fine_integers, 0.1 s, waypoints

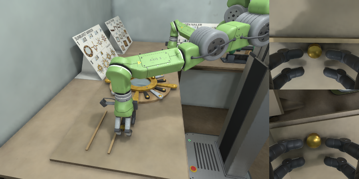R 363 -418 827, 7 -1 -100, 13 99 0, 34, tips 18 -25 131, 18 26 131, -18 25 130, -18 -24 130. L 533 397 828, -7 0 -100, -1 -100 0, 35, tips 18 25 131, 18 -25 131, -18 -25 131, -18 25 131. Base. Camera 420 865 1304, 15 -84 -52, -98 -17 0
36316,-41827,82685,1986,30697,-41,3439,1803,-2487,13050,1842,2552,13064,-1842,2465,13045,-1842,-2450,13010,53301,39707,82831,31385,-137,-1091,3476,1806,2549,13067,1842,-2526,13057,-1842,-2478,13051,-1842,2472,13067,0,0,0

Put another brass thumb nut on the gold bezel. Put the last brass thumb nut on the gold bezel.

36350,-41827,82286,2031,30610,-13,3542,1805,-2568,13084,1842,2558,13066,-1842,2440,13066,-1842,-2424,13030,53291,39752,82391,31394,-278,-1064,3460,1832,2604,13069,1842,-2560,13055,-1842,-2501,13061,-1842,2496,13077,29,20,1
